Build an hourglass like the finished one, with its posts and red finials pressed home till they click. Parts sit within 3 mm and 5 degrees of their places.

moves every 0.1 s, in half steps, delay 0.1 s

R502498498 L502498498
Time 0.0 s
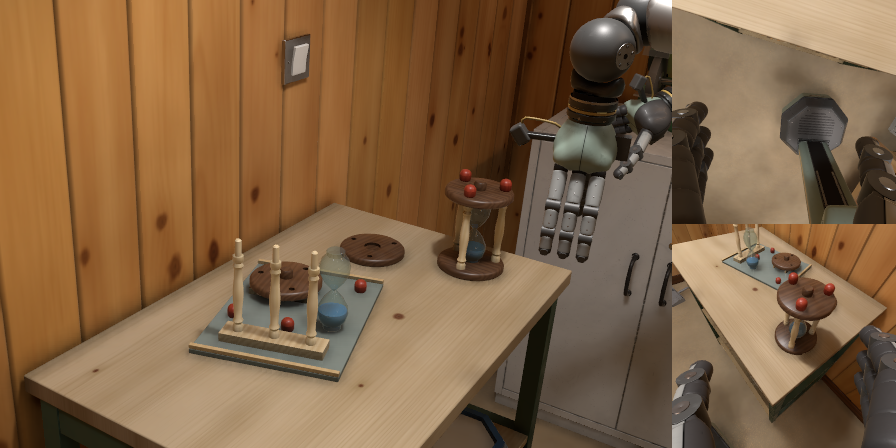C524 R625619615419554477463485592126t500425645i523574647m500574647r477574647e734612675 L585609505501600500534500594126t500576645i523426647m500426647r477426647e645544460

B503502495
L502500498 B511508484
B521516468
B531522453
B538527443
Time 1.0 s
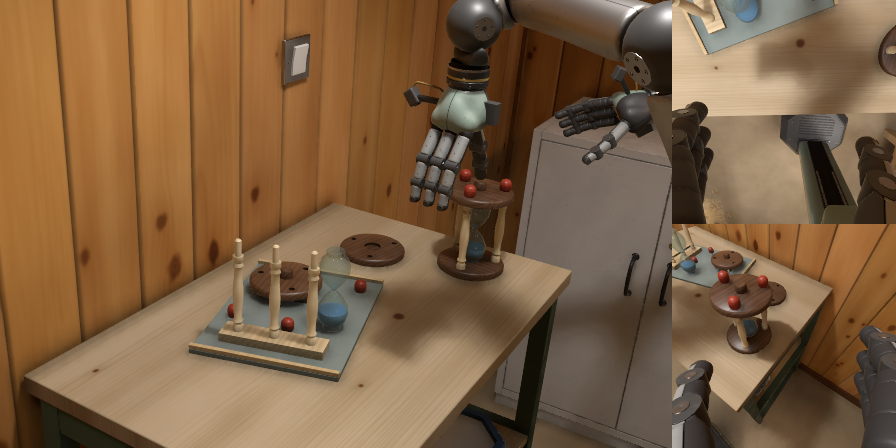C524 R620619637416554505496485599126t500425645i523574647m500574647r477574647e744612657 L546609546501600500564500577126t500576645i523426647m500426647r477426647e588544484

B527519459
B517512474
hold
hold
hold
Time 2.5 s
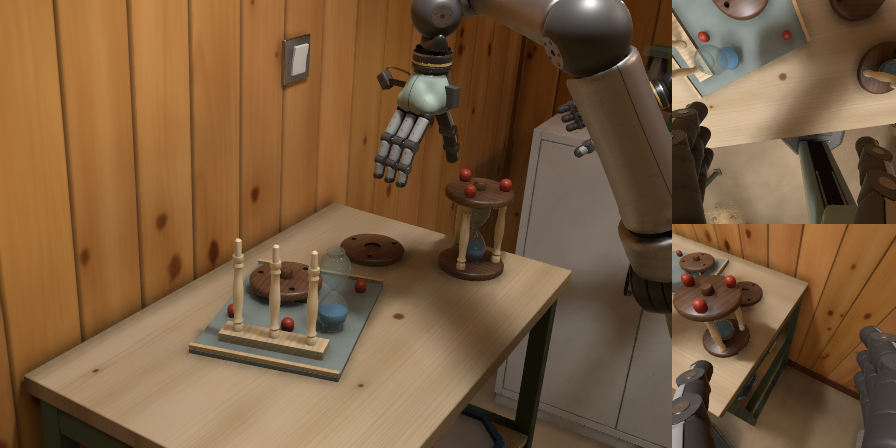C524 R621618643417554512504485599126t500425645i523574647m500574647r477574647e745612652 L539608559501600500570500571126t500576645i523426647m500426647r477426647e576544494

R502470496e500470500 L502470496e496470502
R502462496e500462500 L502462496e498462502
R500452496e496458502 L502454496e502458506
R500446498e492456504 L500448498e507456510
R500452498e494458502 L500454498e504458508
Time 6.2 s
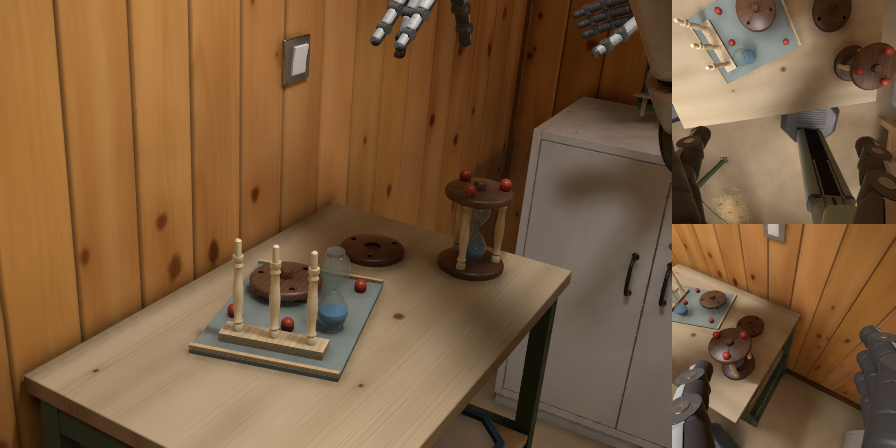C524 R622571644417554512504485599126t500425645i523574647m500574647r477574647e745564652 L538562558500600500570500572126t500575645i523399630m500426647r477399630e575497492

L460540464504496506500t500491500m500509500
L454560458505494510500t500490500m500510500
L450572455507490514500t500490500m500510500
L450578455509490516500t500491500m500511500
L452578456509490516500m500511500e453560436
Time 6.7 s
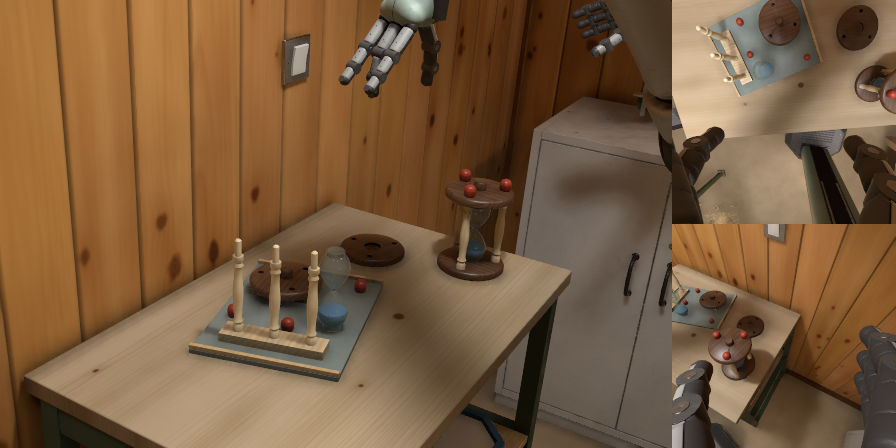C524 R621571643417554512504485599126t500425645i523574647m500574647r477574647e745564652 L525579548490599505564503576103t500562646i523399631m500441647r477399631e564507476

L450578457509488516500t500494500m500511500e451568440
L450580457509488518500t500494499m500511500e455574442
L450580457507488518500t500493499m500511495e459576444
L452580454507488518500t500492499m500511491e461584448
L452578456507488516500t500492500m500511488e463596450
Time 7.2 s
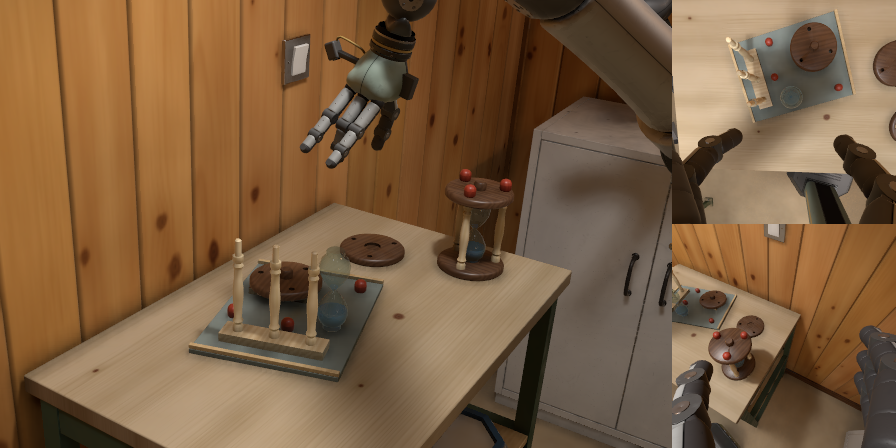C524 R621571643417554512504485599126t500425645i523574647m500574647r477574647e745564652 L510601537474596510555506583076t500553645i523399631m500459643r477399631e552528460

L452578458507490516500t500491498m500510488e468606454
L454578458507490514500t500491495m500510492e478604455
L462572464505492512500t500491492m500504496e486588467
L470564471502494508500t500491489m500503498e493570474
L483548483t500490487m500503499e495546488
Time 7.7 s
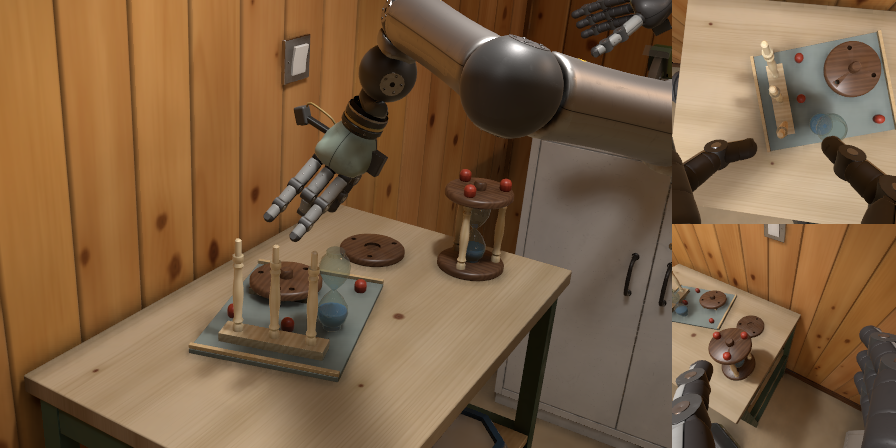C524 R621571643417554512504485599126t500425645i523574647m500574647r477574647e745564652 L498622527464592513548506588051t500540638i523399631m500471631r477399631e546553449

L494534492t500490491
L500518498500500502500t500494498i500499499m500504499r500499499
L502508500t500495503i500501501m500514495r500501501
Lt500504501i500498498m500500501r500498498
L502500498t500501498i500498498m500497501r500498498
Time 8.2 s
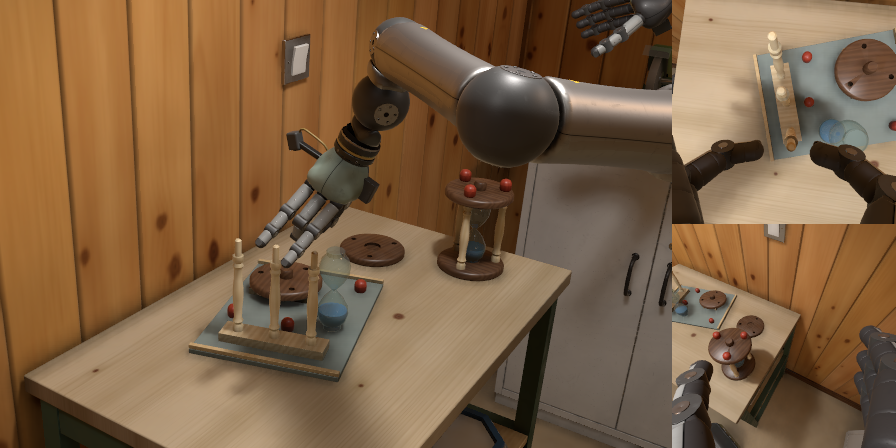C524 R621571643417554512504485599126t500425645i523574647m500574647r477574647e745564652 L497627526463592513547507588033t500530631i523400631m500480628r477400631e546557448

Lt500500497
hold
Lt500497499
Lt500498500i500497497r500497497
L504496500
L504494500
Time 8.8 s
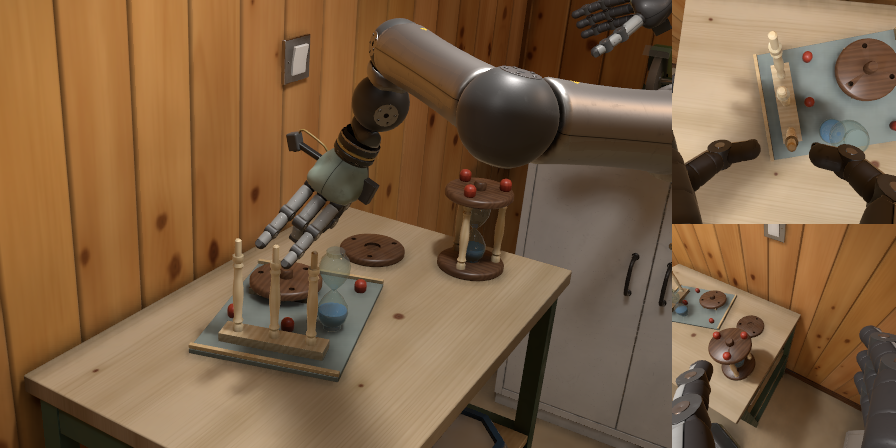C524 R621571643417554512504485599126t500425645i523574647m500574647r477574647e745564652 L497628526463592513547507588038t500529629i523400631m500473630r477400631e546557448

hold
hold
Li500496497
Lr500496497
L506504498t500496500i500498498m500503500r500498498
L508516500t500495500m500505500r500498498
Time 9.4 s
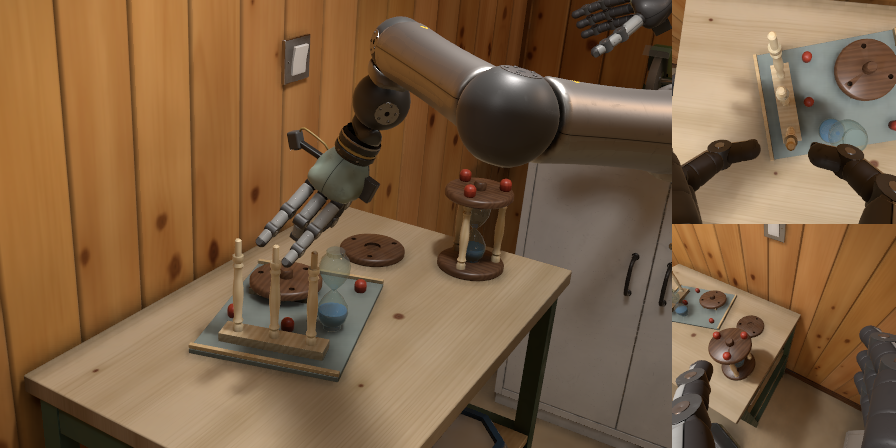C524 R621571643417554512504485599126t500425645i523574647m500574647r477574647e745564652 L497627526463592513547507588038t500529629i523397629m500473630r477398630e546557448

L510526501t500495500
L508530502t500496500m500505500e496516500
L506532500m500505500
L504532498t500497500
L502524498m500505500
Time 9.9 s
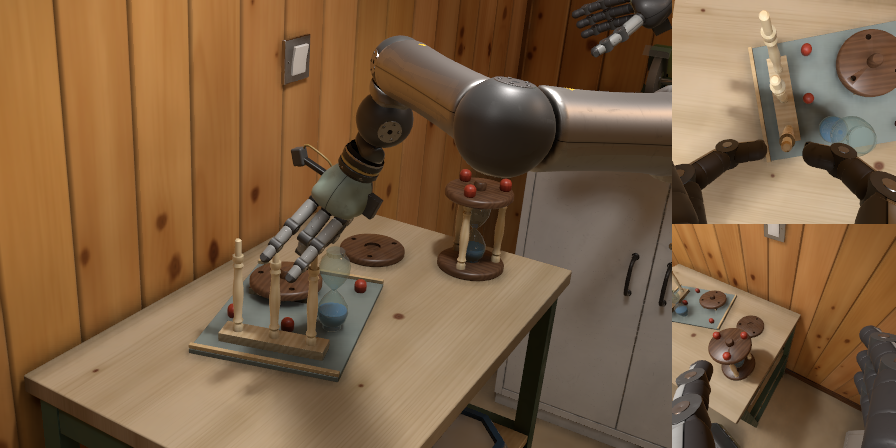C524 R621571643417554512504485599126t500425645i523574647m500574647r477574647e745564652 L499635527463592513547507588026t500524629i523397629m500480630r477398629e546561448

L502514498t500496499m500505500
L502508498
Lt500496499m500505500
Lt500496500m500505500
hold
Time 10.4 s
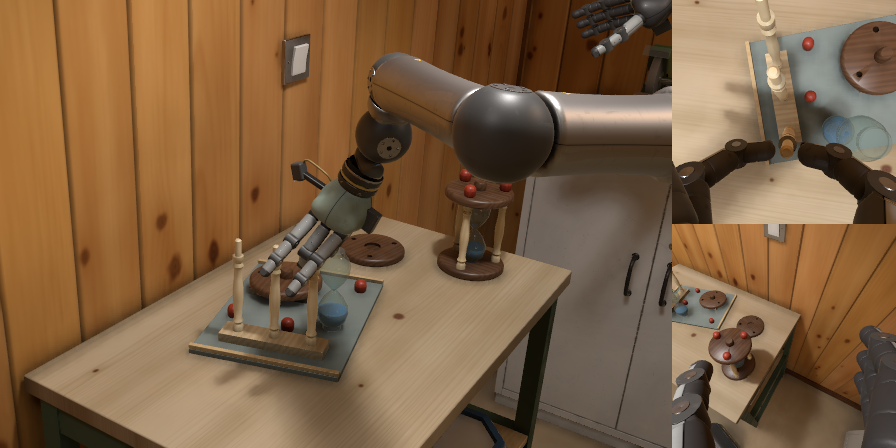C524 R621571643417554512504485599126t500425645i523574647m500574647r477574647e745564652 L499639527463592513547507588015t500520629i523397629m500487630r477398629e546562448

L502496500t500496500m500505500
L502492500t500496500m500505500
L502484500t500496500m500505500
L502476500t500500499m500501500
L502470500t500494496i500503503m500510493r500503502
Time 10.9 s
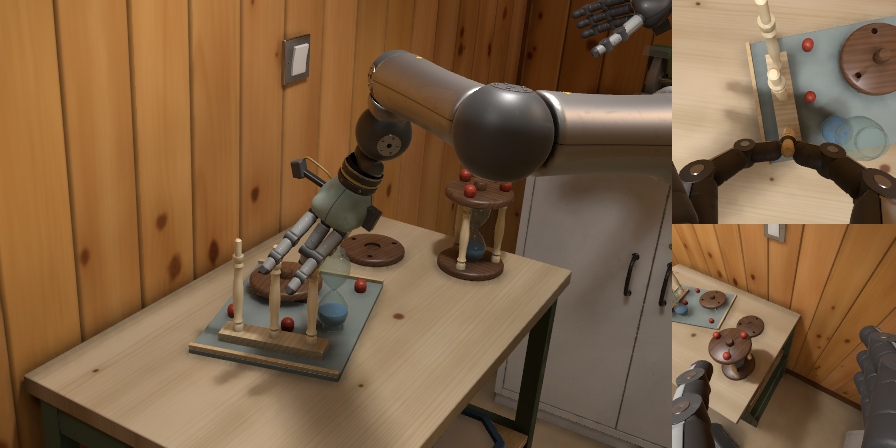C524 R621571643417554512504485599126t500425645i523574647m500574647r477574647e745564652 L499637527463592513547507588006t500516630i523397629m500492631r477398629e546561448

L502466500t500487491i500506505m500520484r500506505
L502474498t500482487i500506505m500526477r500506505
Li500506505m500525480r500506505
L502496498t500482488i500506505m500526479r500506505
Li500506505r500507505
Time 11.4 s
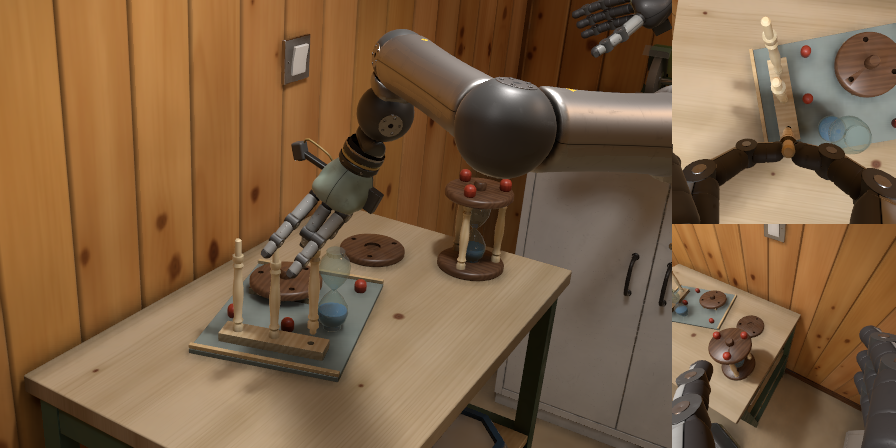C524 R621571643417554512504485599126t500425645i523574647m500574647r477574647e745564652 L499631527463592513547507588004t500515628i523404634m500493630r477404635e546560448

Lt500482488i500507505r500507504
L512494499r500507504
L530488498500502502500m500527478r500507504
L550482505500506500500i500502501r500507504
L571478516500510500500i500502501r500507504
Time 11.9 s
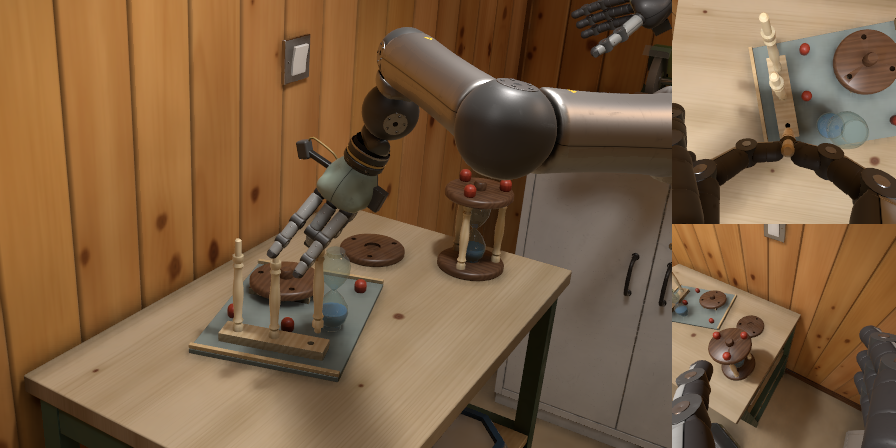C524 R621571643417554512504485599126t500425645i523574647m500574647r477574647e745564652 L503630527462592513548507587004t500514629i523411640m500493630r477414641e547561447

L580478534500512500500i500503501r500506503
L577484554500514500500i500503502
L566490573500516498500i500504502r500503501
L552496583500518498500i500505502
L541498592502520500500i500502501
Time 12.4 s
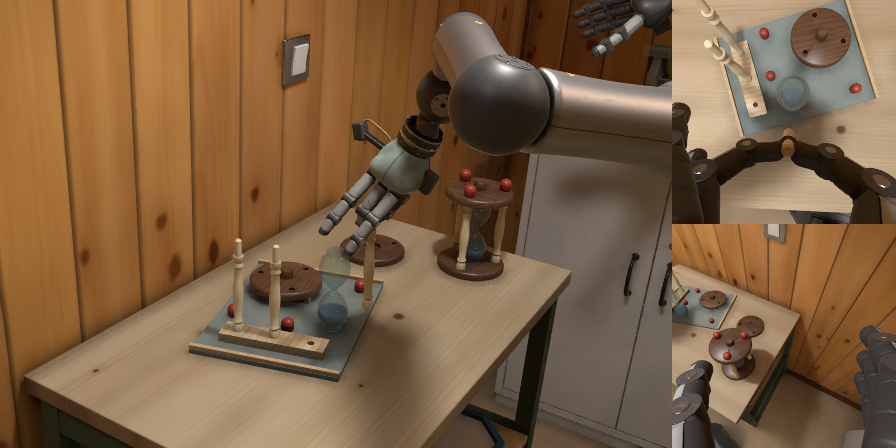C524 R621571643417554512504485599126t500425645i523574647m500574647r477574647e745564652 L522626541464592518559507580004t500514629i523416643m500493630r477422645e542552459

L531498595502520500500i500503501e480458585
L523498597500520498500i500504502e485460591
L519502597500520500500i500503501e487472591
L515502597502520500500i500503501e490482585
L511502596502520500500e494486584
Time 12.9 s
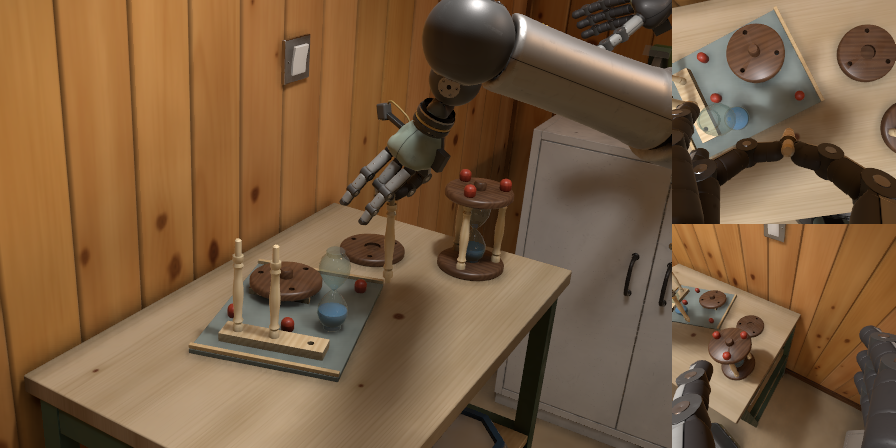C524 R621571643417554512504485599126t500425645i523574647m500574647r477574647e745564652 L529626567468592524573508568004t500514629i523421645m500493630r477422645e538542483

L511502598502518500500e498490586
L511502598502518500500e503494588
L511502596500518500500
L511502598502518500500
L511502596502516500500
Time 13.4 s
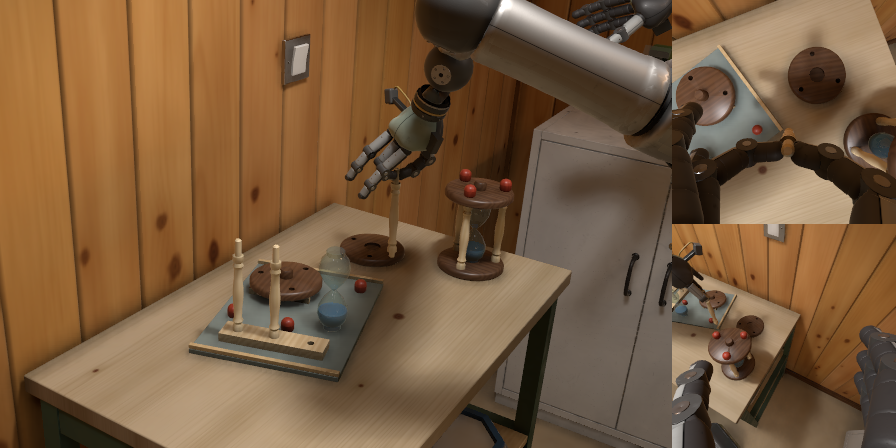C524 R621571643417554512504485599126t500425645i523574647m500574647r477574647e745564652 L532627595474592529584507554004t500514629i523423645m500493630r477422645e539541507

L509500596502514502500
L508506586500512502500
L508514572500510500500
L505520550502506500500
L503522526
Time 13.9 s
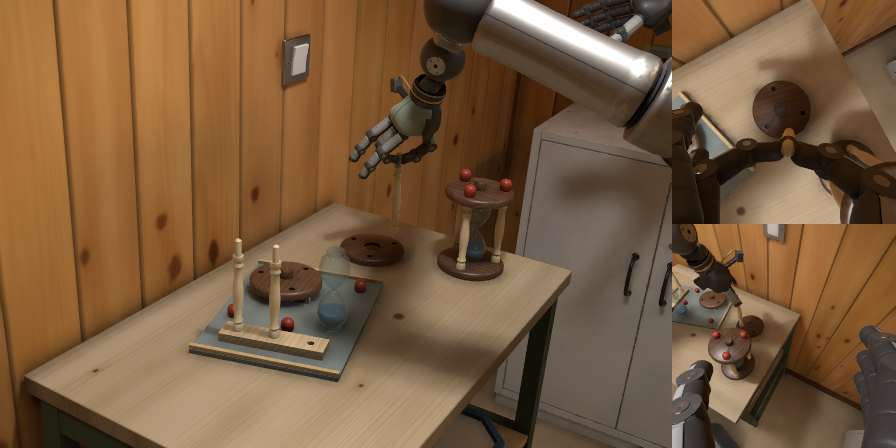C524 R622571644417554512504485599126t500425645i523574647m500574647r477574647e745564652 L534630619477592531590507544004t500514629i523423645m500493630r477422645e544544526

L500518508
L500512498
L500506498
hold
hold
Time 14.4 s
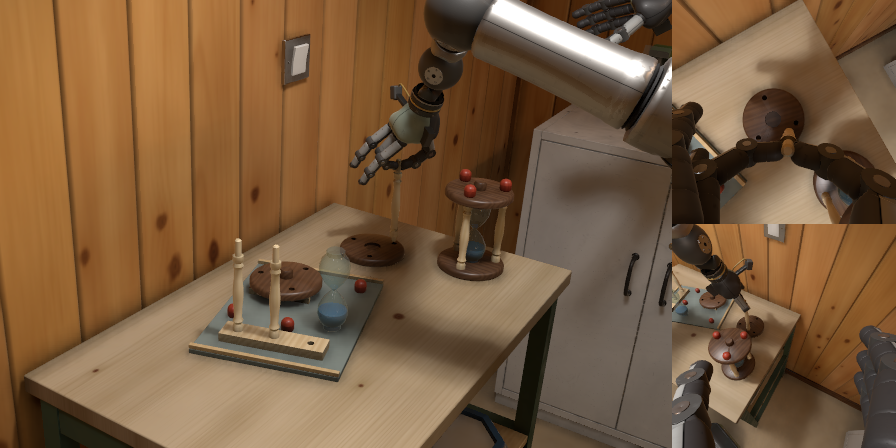C524 R621571643417554512504485599126t500425645i523574647m500574647r477574647e746564652 L535634622477592532590507543004t500514629i523423645m500493630r477422645e544546528

hold
hold
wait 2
L500498494
L498498494
hold
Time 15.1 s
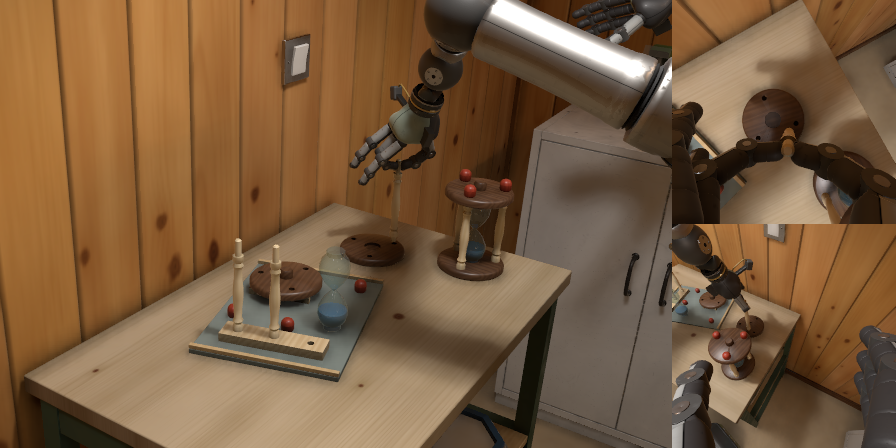C524 R621571643417554512504485599126t500425645i523574647m500574647r477574647e746564652 L534634622477592532590507543004t500514629i523423645m500493630r477422645e544546528

L500498496
hold
L502498498
L504500506502500502500
L509502514504500502500
L511506513504500502500
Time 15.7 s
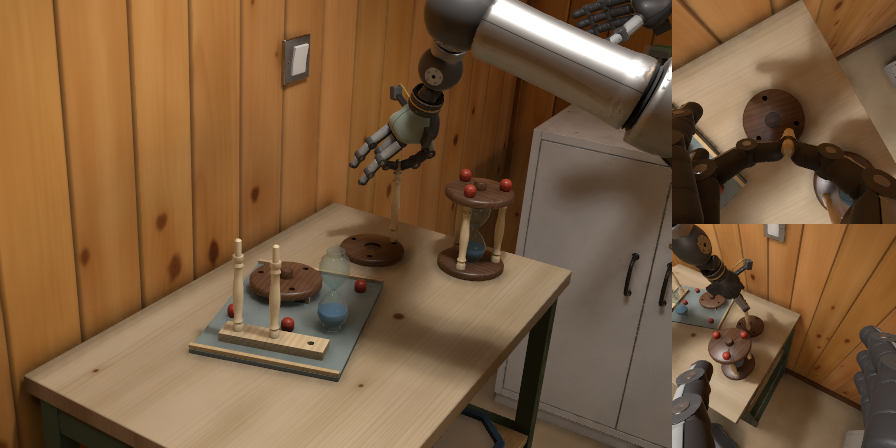C524 R621571643417554512504485599126t500425645i523574647m500574647r477574647e746564652 L535634623476591533590507543004t500514629i523423645m500493630r477422645e544546529

L509508512504500502500
L506512506
L502514500
L500514498
L500510498
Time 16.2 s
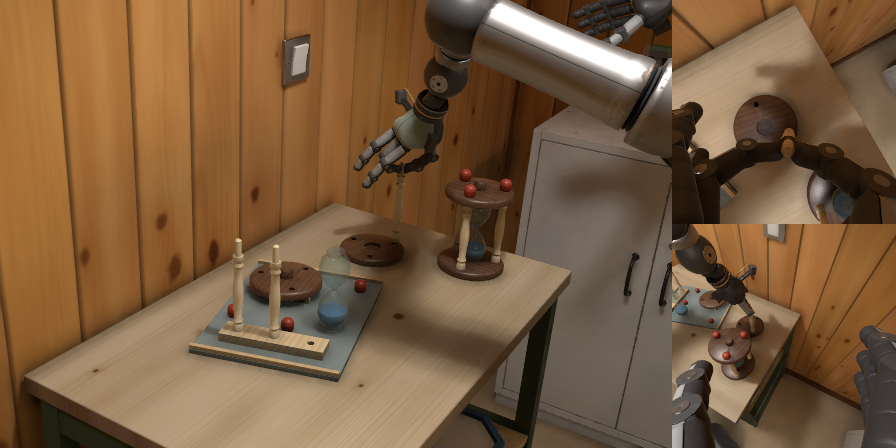C524 R621571643417554512504485599126t500425645i523574647m500574647r477574647e746564652 L536638626476590535590507544004t500514629i523423645m500493630r477422645e544548530

L500512496
L500518494
hold
hold
L498518494498500500500
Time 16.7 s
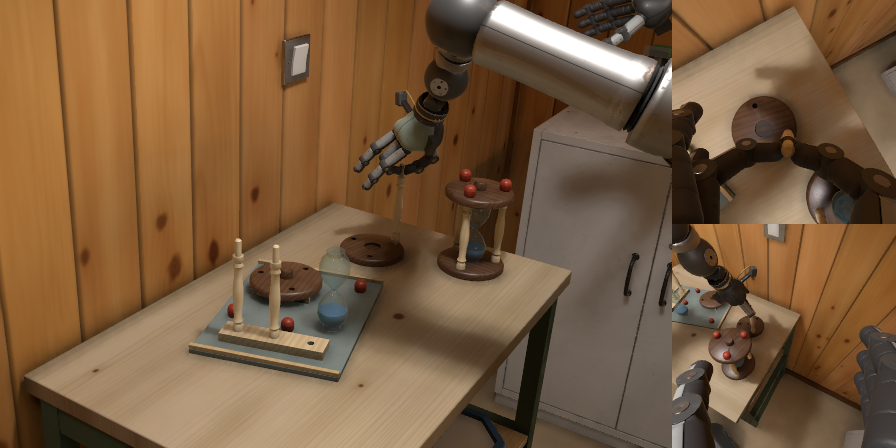C524 R622571643417554512504485599126t500425645i523574647m500574647r477574647e745564652 L537638626475590536590507544004t500514628i523423645m500493630r477422645e544549531

hold
hold
hold
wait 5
L500508492
L500498492
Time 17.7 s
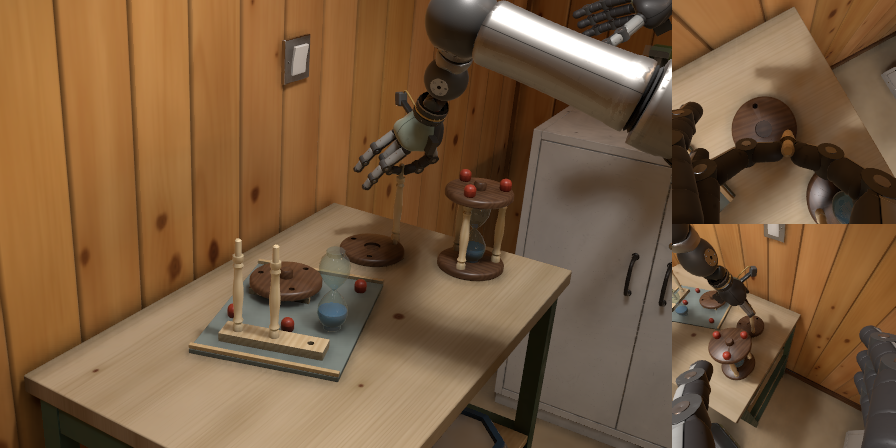C524 R622571643417554512504485599126t500425645i523574647m500574647r477574647e745564652 L537638626475590536590507544004t500514629i523423645m500493630r477422645e544549531

L498492496
L500488496
L502486496t500484489m500524481r500501500
L502490496
hold
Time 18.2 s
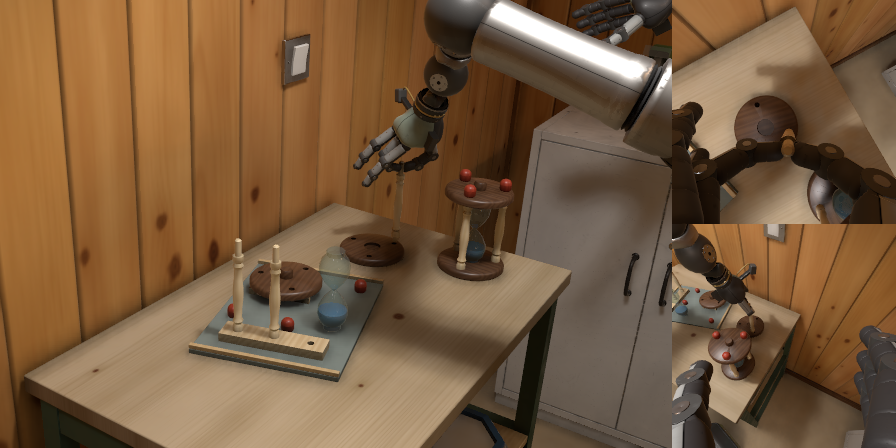C524 R622571643417554512504485599126t500425645i523574647m500574647r477574647e746564652 L536636625475590535590508544004t500514629i523423645m500493630r477423645e544547530

Lr500499500
hold
hold
hold
L500500498
L498502498
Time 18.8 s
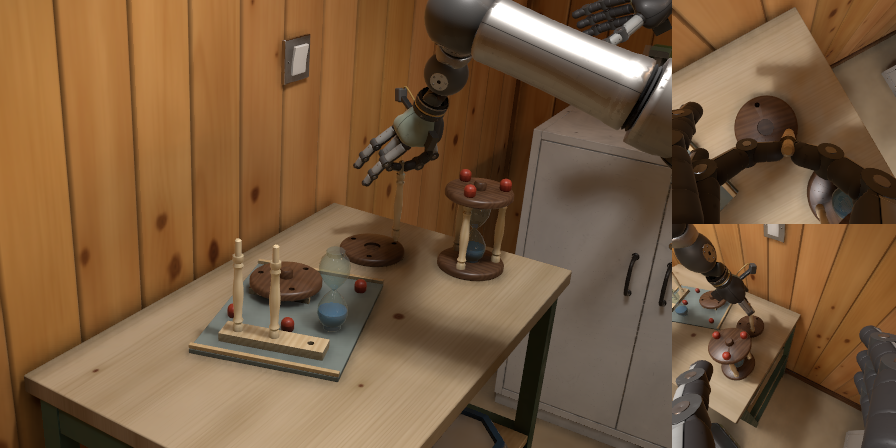C524 R621571643417554512504485599126t500425645i523574647m500574647r477574647e746564652 L536636626475590535590508544004t500514629i523423645m500493630r477422645e544547530

L498504498
L500504498
L500504498
L500506498
L500510498
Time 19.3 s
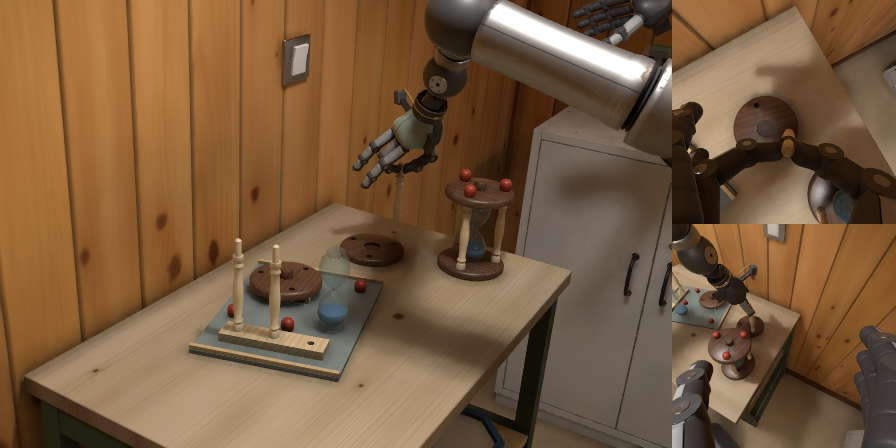C524 R621571643417554512504485599126t500425645i523574647m500574647r477574647e746564652 L536638626475590535590508544004t500514629i523423645m500493630r477422645e544548531

L502512496
L502510496e502502506
L500506496
hold
hold
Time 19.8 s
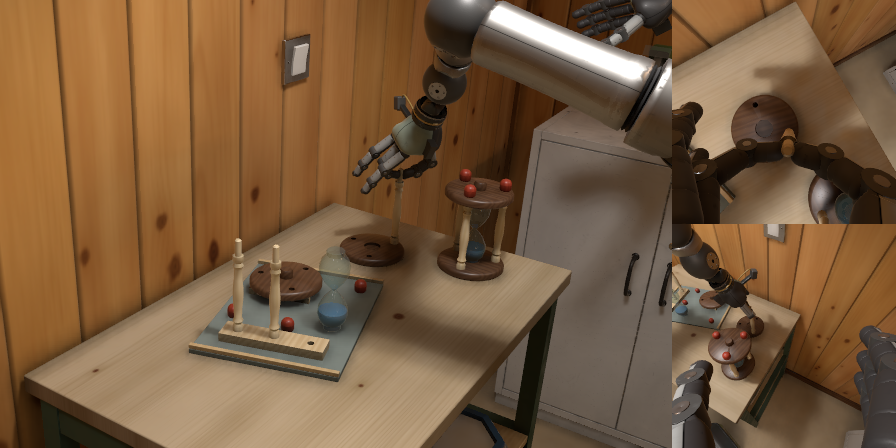C524 R622571643417554512504485599126t500425645i523574647m500574647r477574647e746564652 L536640626475590535590508544004t500514629i523423645m500493630r477422645e544549531

hold
L500506498
L500516498
L502526496
L500534494t500482488m500527478
L500538496
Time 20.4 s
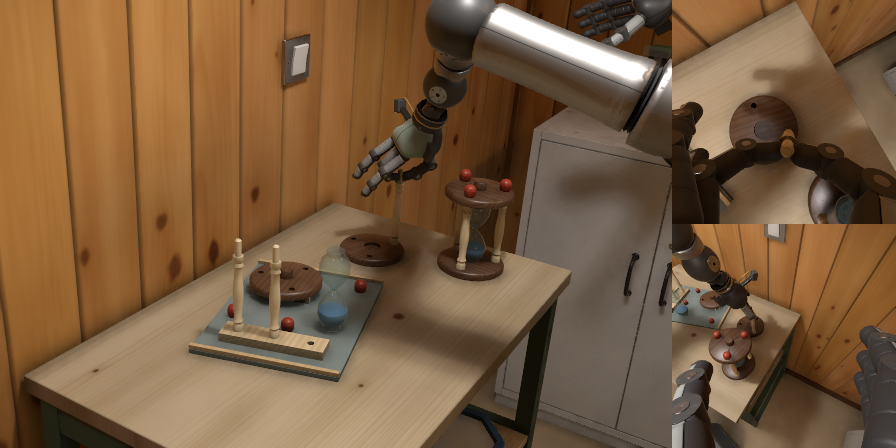C524 R622571643417554512504485599126t500425645i523574647m500574647r477574647e745564652 L536642626475590536590507544004t500514627i523423645m500492630r477422645e544550532

L498540496
L498540496
L498540494
hold
hold
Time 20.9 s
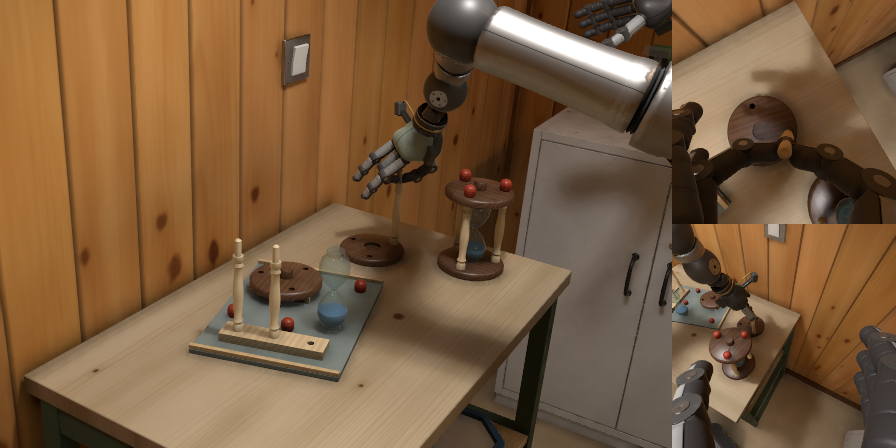C524 R622571643417554512504485599126t500425645i523574647m500574647r477574647e745564652 L536643626475590537590507544005t500513626i523423645m500490629r477422645e544551532

L498524494
L498512494
L498504496
L498496496
L498492496
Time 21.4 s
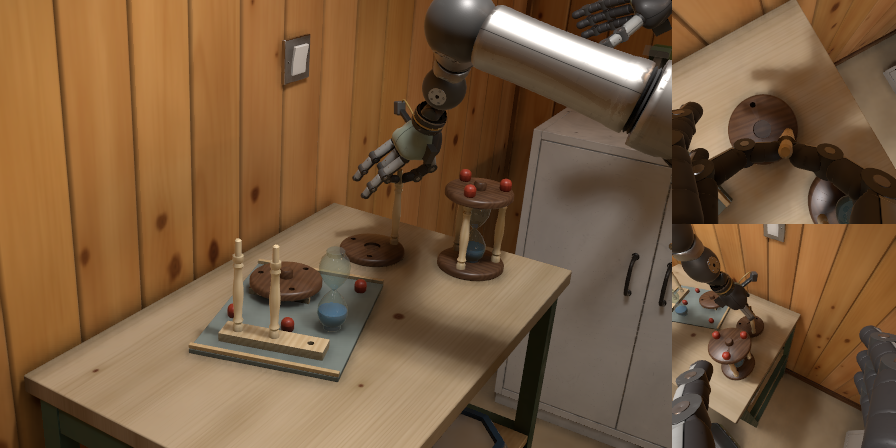C524 R621571644417554512504485599126t500425645i523574647m500574647r477574647e745564652 L536642626476590535590507544004t500513628i523423645m500492631r477422645e544550532

L500492496
L502492496t500485491i500501501m500524481r500502501
Lt500489493i500504502m500519485r500505502
Lt500492495m500515489r500504502
Li500501500r500501500
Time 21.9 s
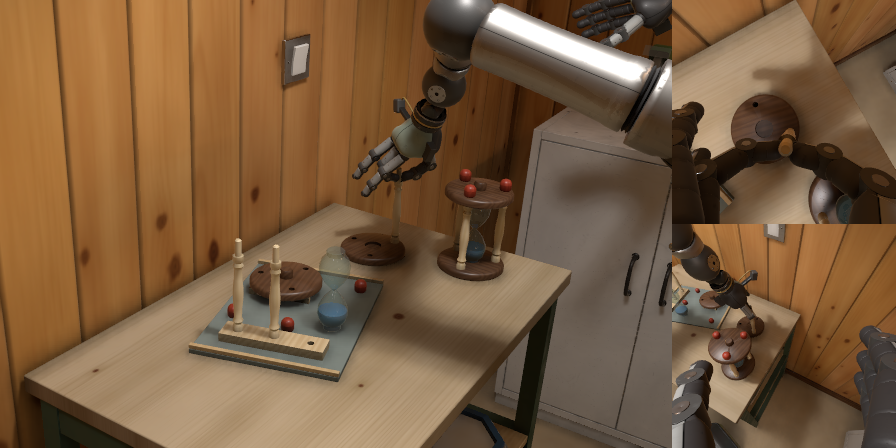C524 R622571643417554512504485599126t500425645i523574647m500574647r477574647e746564652 L536641626475590535590507544003t500513628i523425646m500492632r477425646e544550531

Lr500498499
L500500498t500494496m500511492r500498499
L500506496t500498499m500504498r500500501
L502512496t500501500i500501501m500499500r500501501
Lr500502501
L500500496t500501500
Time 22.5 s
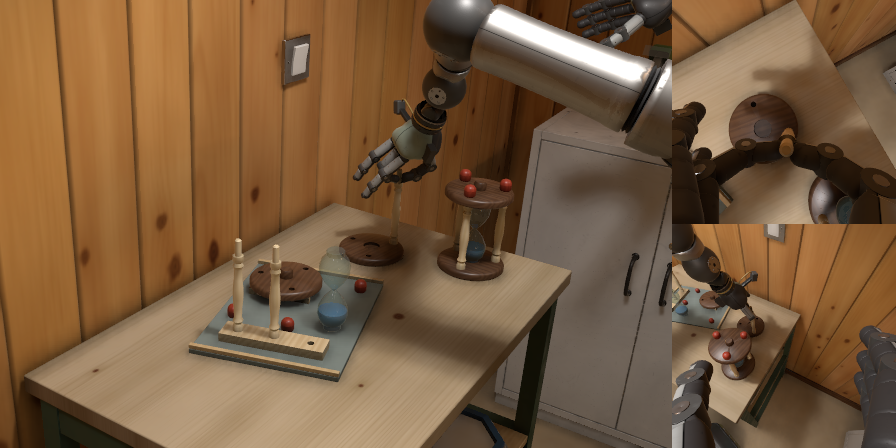C524 R622571643417554512504485599126t500425645i523574647m500574647r477574647e746564652 L536642626475590536590507544005t500514628i523425646m500492631r477425647e544550532

L500482496t500502501m500498501
L500460496t500504500m500496500
L495440490500496500500t500508501i500491496m500491500r500490495
L491434476500494500500t500509500i500486493m500489499r500486493
L480444455500492500500t500511500i500484491m500488499r500486493
